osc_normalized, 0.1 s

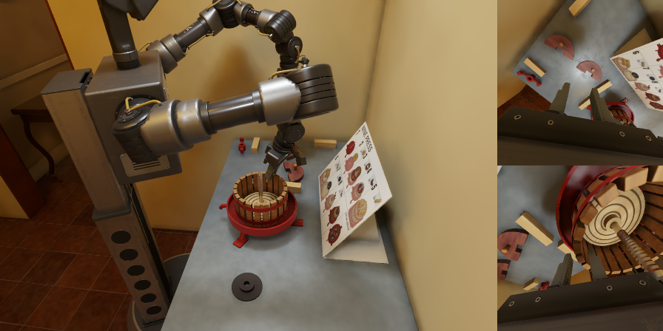R 425 -92 158, -23 24 -94, -76 -65 2, 30. L 586 142 312, 4 1 -100, 16 -99 0, 38. Base. Camera 164 -901 783, 18 80 -57, 96 -26 -7

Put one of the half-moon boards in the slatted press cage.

[0.034, -0.074, 0.085, -0.039, -0.027, -0.104, 0.46, 0.031, 0.057, -0.118, 0.024, -0.045, 0.209, 0.30, 0.000, 0.000, 0.000]
